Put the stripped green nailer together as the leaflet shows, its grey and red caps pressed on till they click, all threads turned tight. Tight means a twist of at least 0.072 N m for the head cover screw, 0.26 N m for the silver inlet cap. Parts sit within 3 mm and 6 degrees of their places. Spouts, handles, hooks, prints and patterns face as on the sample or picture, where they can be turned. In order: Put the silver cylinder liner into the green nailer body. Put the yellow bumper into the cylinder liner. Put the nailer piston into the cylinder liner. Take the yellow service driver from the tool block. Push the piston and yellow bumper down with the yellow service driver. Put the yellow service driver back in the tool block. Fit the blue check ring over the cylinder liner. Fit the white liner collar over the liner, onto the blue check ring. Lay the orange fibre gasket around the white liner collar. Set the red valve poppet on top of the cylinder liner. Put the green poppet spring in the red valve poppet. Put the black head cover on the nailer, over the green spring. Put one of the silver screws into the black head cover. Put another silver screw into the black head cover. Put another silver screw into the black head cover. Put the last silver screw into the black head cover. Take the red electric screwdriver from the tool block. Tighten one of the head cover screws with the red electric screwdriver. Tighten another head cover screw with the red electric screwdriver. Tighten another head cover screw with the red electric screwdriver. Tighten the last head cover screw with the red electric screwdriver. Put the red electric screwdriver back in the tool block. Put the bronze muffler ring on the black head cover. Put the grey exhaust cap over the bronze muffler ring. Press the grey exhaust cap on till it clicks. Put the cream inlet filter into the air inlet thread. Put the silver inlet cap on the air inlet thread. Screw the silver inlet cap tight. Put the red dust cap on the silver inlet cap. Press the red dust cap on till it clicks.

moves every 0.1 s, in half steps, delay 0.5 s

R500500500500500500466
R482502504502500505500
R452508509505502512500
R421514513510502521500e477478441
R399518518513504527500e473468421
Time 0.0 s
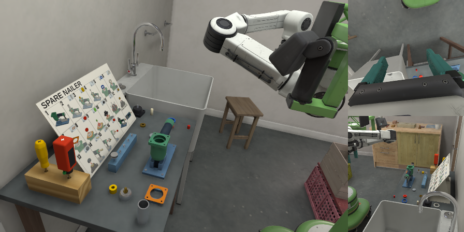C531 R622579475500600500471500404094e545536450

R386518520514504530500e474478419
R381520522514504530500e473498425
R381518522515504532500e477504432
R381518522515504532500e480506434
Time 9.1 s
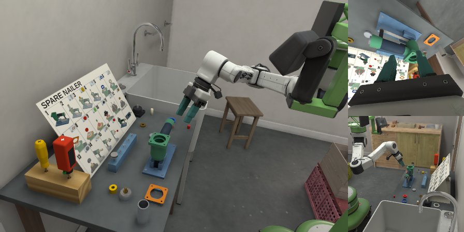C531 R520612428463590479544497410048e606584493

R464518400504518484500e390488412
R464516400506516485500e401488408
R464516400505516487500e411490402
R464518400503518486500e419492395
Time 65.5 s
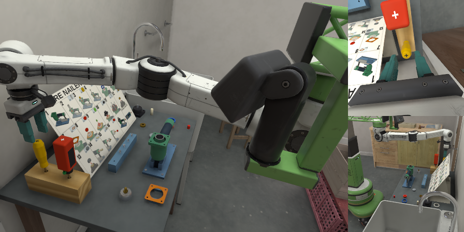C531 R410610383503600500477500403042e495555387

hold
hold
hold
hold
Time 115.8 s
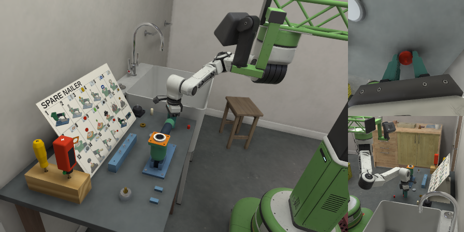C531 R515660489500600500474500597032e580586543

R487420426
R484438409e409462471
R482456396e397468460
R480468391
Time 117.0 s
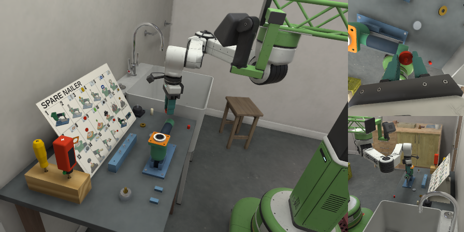C531 R508618450500600500474500597032e542561529

R491530444
R498536479
R499524497
hold
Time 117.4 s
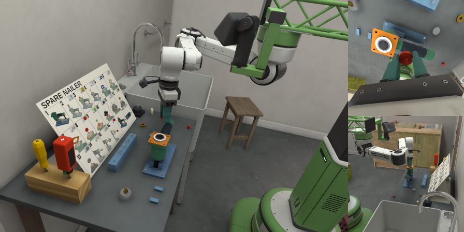C531 R504613427500600500474500597032e524556510

hold
hold
hold
R497500501
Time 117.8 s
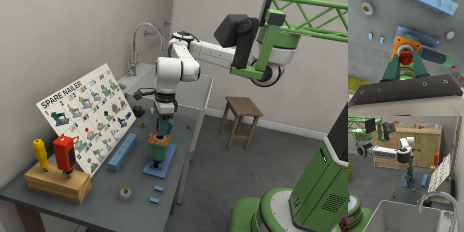C531 R502619414499600500474500597032e516560499

R497504501501500498500
R500508500
R500510500
R500510500
R500510500
hold
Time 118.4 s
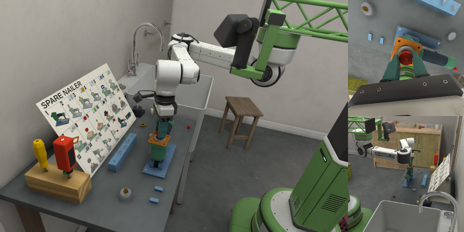C531 R502620414499600500474500597032e516561499

hold
hold
R502498501500500500511
hold
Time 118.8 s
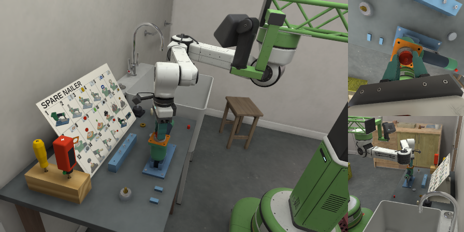C531 R501622414500600500474500597032e516562499

hold
hold
hold
hold
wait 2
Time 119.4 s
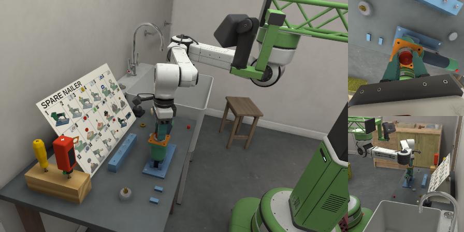C531 R501623414500600500474500597032e516563499

R501480498
R499460502500502500484
R496452525500514500500
R492460550500528500500
R492480568500536500500e536484557
R489500578500540500500e544492563
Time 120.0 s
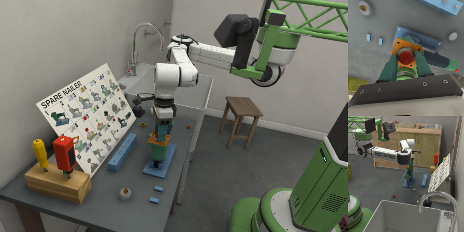C531 R502623414500600500474500597043e516563499

R485516589500540500500
R485526598500540500500
R487528604502540501500
R486530605502538501500
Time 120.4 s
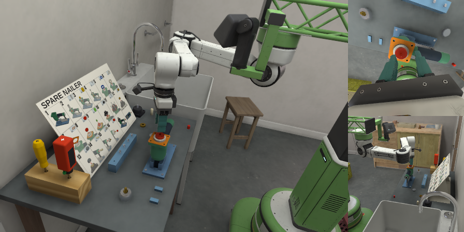C531 R501614419500600500484500599043e519558503

R485530607500538500500e568516560
R485532607500540500500e568510555
R482530605500540500500
R476532603502540501500
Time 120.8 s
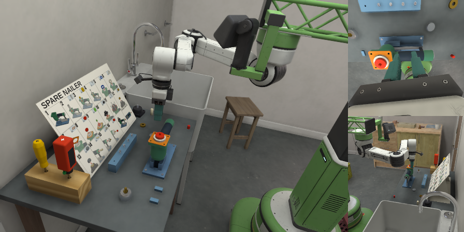C531 R498616435500600500509500600027e529559517

R468530601502538501500
R463530598500538500500
R456530594500540500500
R449530591502540501500
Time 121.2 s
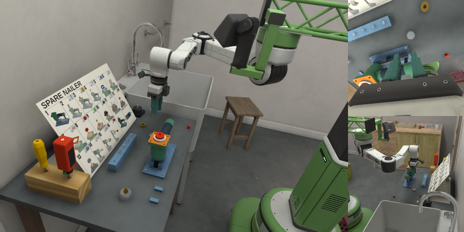C531 R495623460500600500540500592027e544563530

R440530586502538501500e493508496
R436530584500538500500
R433528582500540500500
R432528584502540501500
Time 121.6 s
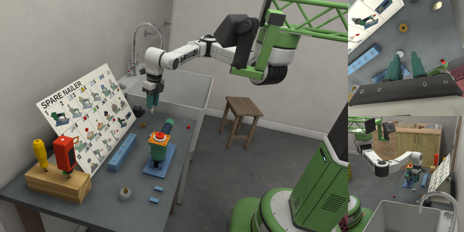C531 R489630481500600500564500577027e554567537

R433530582502538501500
R435530581502538501500e461516471
R438530576502540501500e455512465
R442530569502540501500e450512461
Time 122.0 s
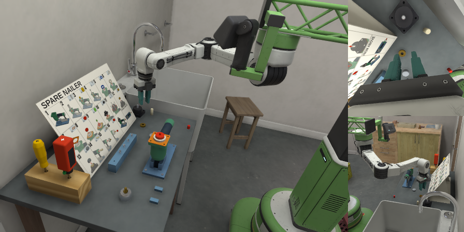C531 R477637500501600500583499555027e554570536

R449532559502534501500e450518458
R456532551501528503500e454518458
R470534532501518503500
R486534513502508501500
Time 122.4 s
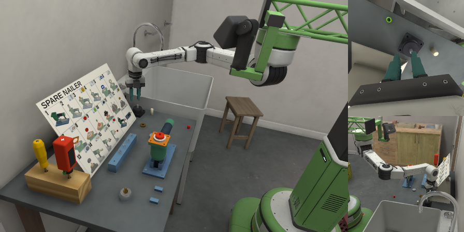C531 R463643517501600500596499529027e547575532

R495522502502502501500
hold
hold
hold
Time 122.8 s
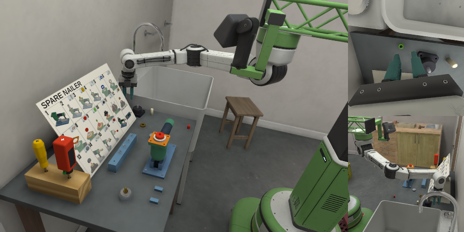C531 R452650531501600500600499504027e537578523

hold
R500514500
R500530500497500501500
R499536497
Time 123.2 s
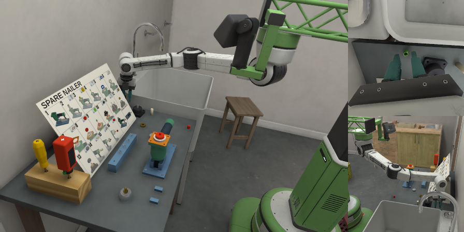C531 R451655533501600501600499500027e534580520

R501528498
R500516500
hold
hold
R501498498500500500481
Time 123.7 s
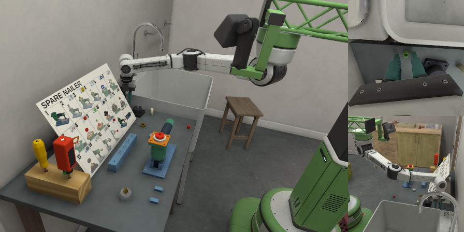C531 R451658533500600500600500500027e534582519

hold
hold
hold
hold
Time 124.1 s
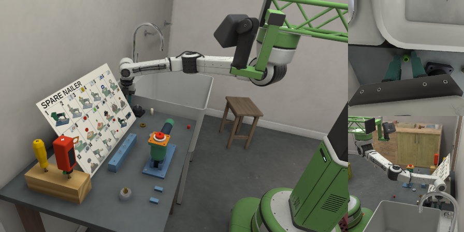C531 R450662533500600500600500500027e533584518

hold
hold
R500500500500500500496
hold
hold
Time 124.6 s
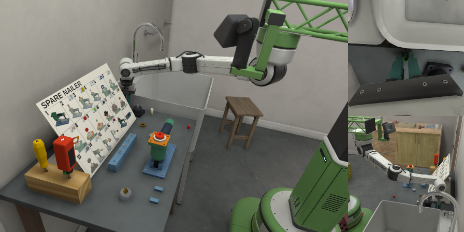C531 R451662532500600500600500500012e533584518

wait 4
R500494500
R501484498
R505460494
R513440484e524464533
R529428465
R546430445
R558444431
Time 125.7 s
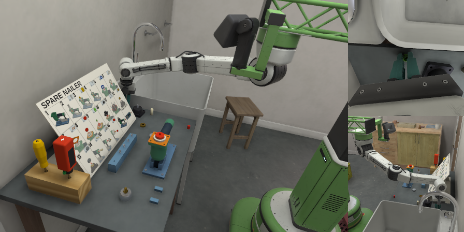C531 R450661532500600500600500500012e533584518

R563456422e551478540
R565464417e546480533
R568468416e536484526
R568470416
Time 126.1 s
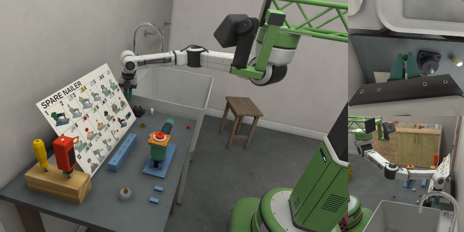C531 R455649527500600500600500500012e538578524

R568470416
R566470415
R562470415e510484507
R557470410e499482502
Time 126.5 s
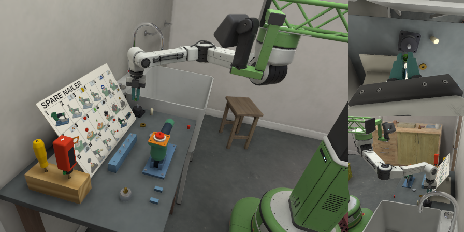C531 R468640511500600500600500500012e549574533

R552468408
R544468401
R536468399
R528468397
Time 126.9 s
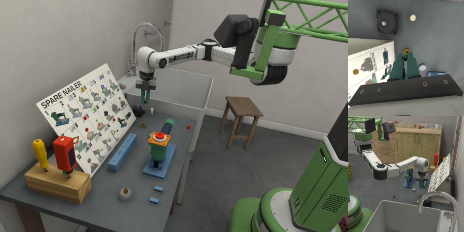C531 R480634496500600500600500500012e556572537

R522468397
R518470395e433478452
R517470394
R517470394
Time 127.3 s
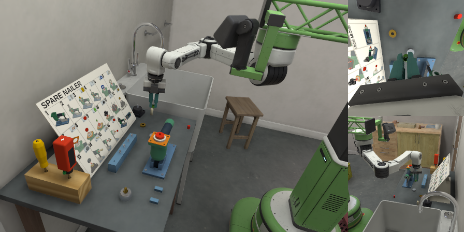C531 R492627474500600500600500500012e553569536

R516470396
R516472396
R516472396
R514478399e441480418
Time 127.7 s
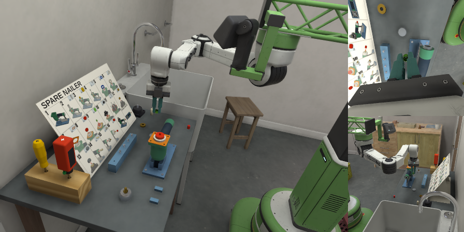C531 R496621452500600500600500500012e541565528

R513490410e452480423
R510510442e470500449
R505524473e487520477
R501516494e493512496
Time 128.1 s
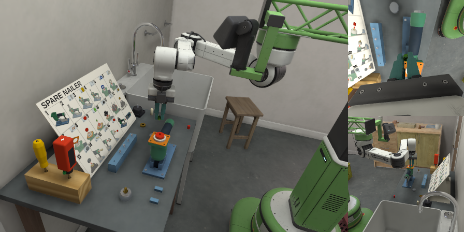C531 R500614430500600500600500500012e527561514

hold
hold
hold
hold
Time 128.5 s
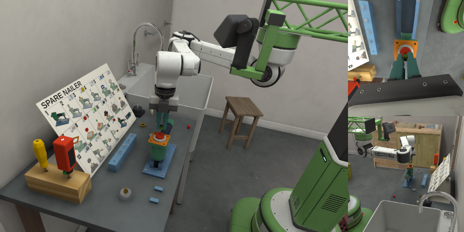C531 R502614415500600500600500500012e517559500

R500500500
R498502499
R496504498
R498508499
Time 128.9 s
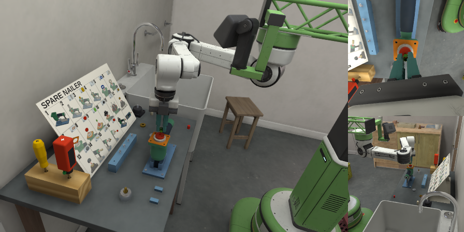C531 R502616414500600500600500500012e516560499

R500510500
R500512500
R500510500
R500508500
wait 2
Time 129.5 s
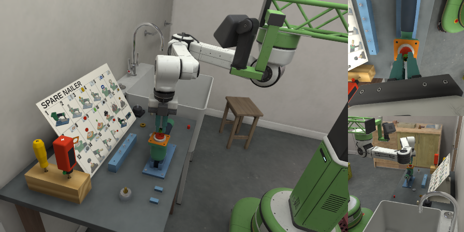C531 R502617414500600500600500500012e516561499

hold
R502500501500500500510
hold
hold
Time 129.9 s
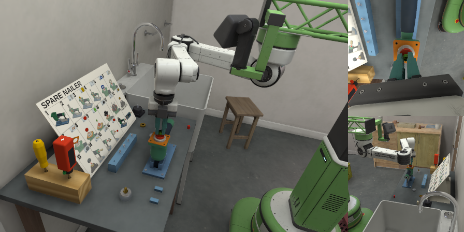C531 R501619414500600500600500500012e516562499

hold
hold
hold
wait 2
R501486498
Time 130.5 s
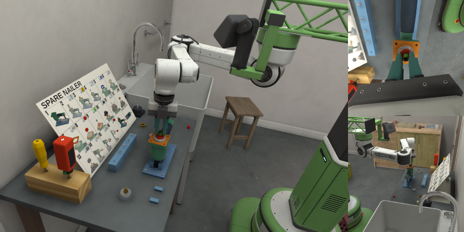C531 R502619414500600500600500500022e516563499

R498474504500500500540
R490474533500500500540
R478486565500500500540
R472500589500500500540
R469512599500500500540e550504569
R467518602502500501538
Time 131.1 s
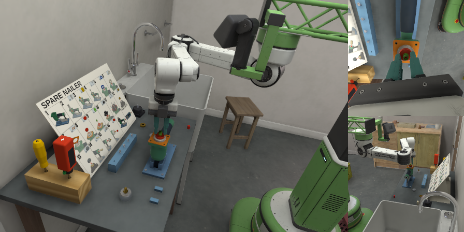C531 R502617414500600500600500500022e516562499

R466520602
R467522602
R467522602
R467522602e551512544
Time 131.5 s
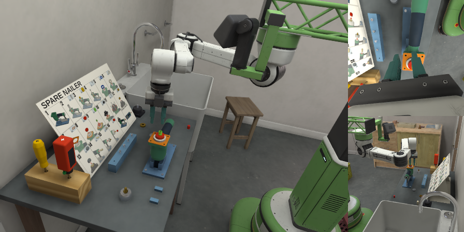C531 R497616428500600499600500500032e522561508

R467522602e548508538
R467522602e545504535
R467522602
R465520603
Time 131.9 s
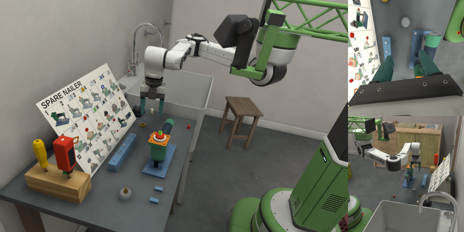C531 R490620450500600500600500500066e534564522

R466518602
R467520602
R467522602
R468526601501500498500e511506506
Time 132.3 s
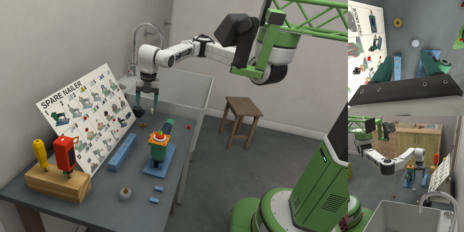C531 R483625471500600500600500500066e544566530

R468532596e504504502
R472542585502500501500
R476552569
R486550540
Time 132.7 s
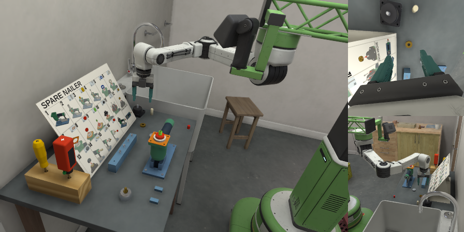C531 R476629493500600500600500500066e551569535

R495540513
R500522500
hold
hold
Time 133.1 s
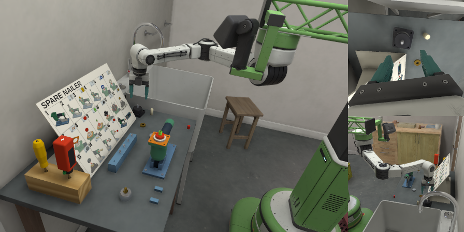C531 R470637512501600500600499500066e552571535

hold
R500512500
R501524498
R499534497
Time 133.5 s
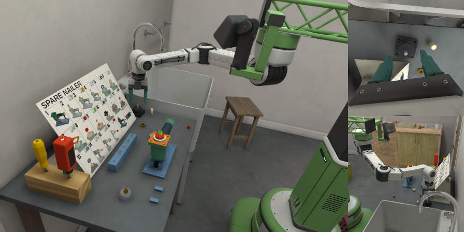C531 R469644516501600500600499501066e552576534

R498534499499500502500
R500538500e500516496
R502536501
R501530498
R501526498
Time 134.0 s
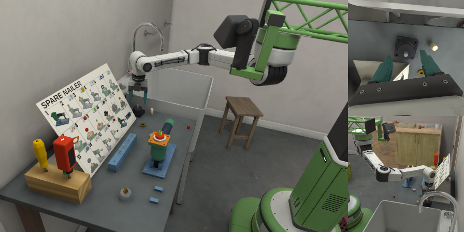C531 R469647515501600500600499500066e552578534

R500514500
hold
hold
R500498500500500500474
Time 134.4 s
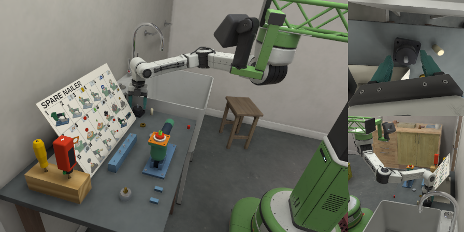C531 R468654515500600500600500500066e552581533

hold
hold
hold
hold
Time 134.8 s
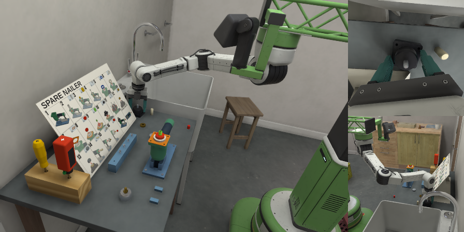C531 R469658515500600500600500500066e552584533

hold
hold
hold
R501494498
R501484498500502500500
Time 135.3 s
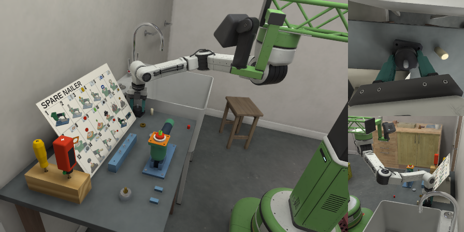C531 R468658515500600500600500500051e552584533

R500456500500510500500
R500430500500520500500
R501404498500528500500e503448513
R505392491500532500500e501440512
R508392475500536500500e498442508
R514406455498538499500
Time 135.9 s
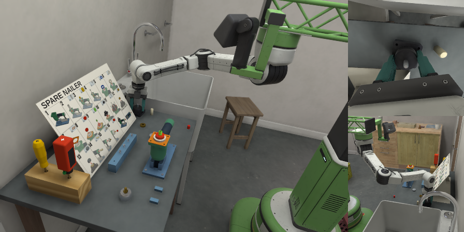C531 R469656515500600500600500499051e552583533

R522424435499538497500
R529440418501538498500
R533460402500536500500e488480494
R534472394498536499500
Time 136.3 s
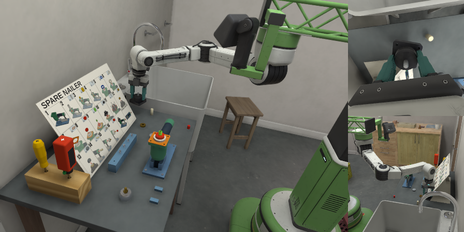C531 R469639515500600500598501482051e553574535

R535478392498534499500
R535480392500534500500e471486483
R536480390500534500500e465484477
R537480393498534499500
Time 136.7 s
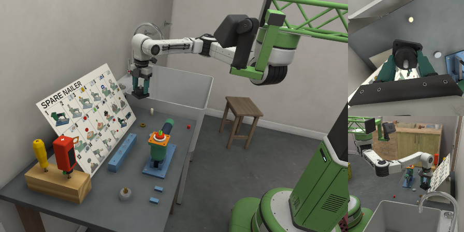C531 R474621499500600501588500452051e552566536

R537480393498534499500
R535480392498534499500e452482462
R535478392500534500500e449474456
R535478392500534500500e444476447
